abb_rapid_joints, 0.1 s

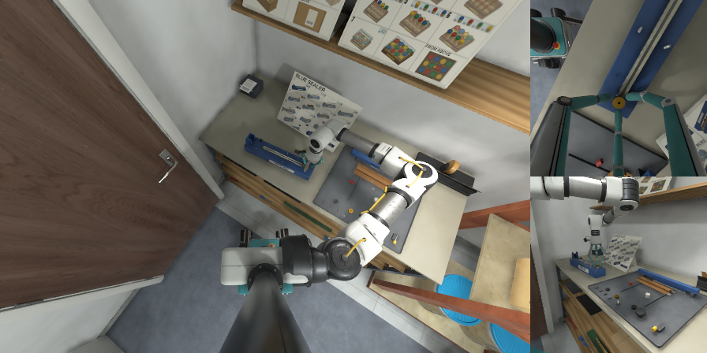R joints 88 57 -103 100 -96 75 -104, 491 -250 87, 1 -1 -100, 85 -52 1, 32, tips 0 -22 199, 19 11 199, -19 11 199. Torso joints 404. Base. Camera 45 -11 1103, 36 0 -93, -3 -100 0
MoveAbsJ [87.8,56.6,-102.5,100.0,-95.6,75.4,-104.3], vmax, fine, tool0;
g_MoveTo 31.6;
Set_thumb [0.0,-22.3,199.0];
Set_index [19.5,11.3,199.2];
Set_middle [-19.0,10.6,198.9];
Set_torso [403.8];
Set_base [0.0,0.0,0.0];

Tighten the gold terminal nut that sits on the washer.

MoveAbsJ [87.8,57.1,-102.4,100.0,-95.3,75.0,-139.5], vmax, fine, tool0;
g_MoveTo 31.2;
Set_thumb [0.0,-22.4,199.0];
Set_index [19.3,10.7,199.1];
Set_middle [-19.0,10.2,198.8];
Set_base [0.0,-0.1,0.0];
